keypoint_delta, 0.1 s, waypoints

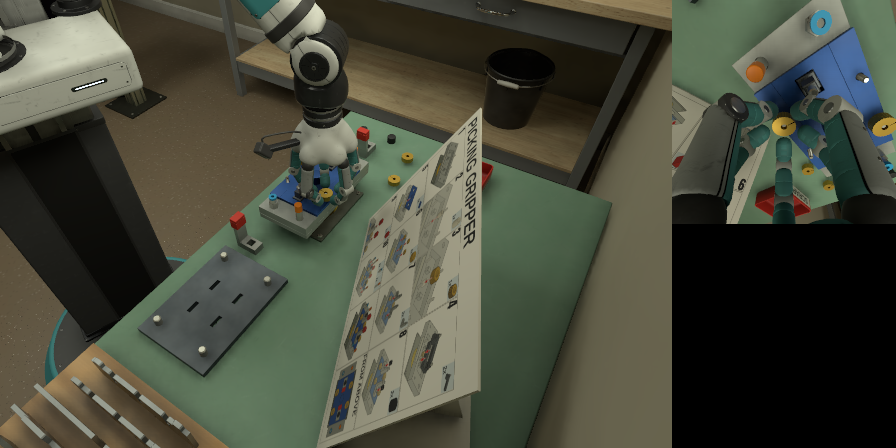R -27 549 594, 0 100 0, 52 0 85, 30, tips 0 -23 147, 22 -6 147, 13 19 146, -14 19 146, -22 -7 147. Base. Camera 636, -1 73 68, 100 2 0

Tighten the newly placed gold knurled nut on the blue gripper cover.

R500501500513500499488500500t500500500i500500500m500500500r500500500l501500500 B500500500
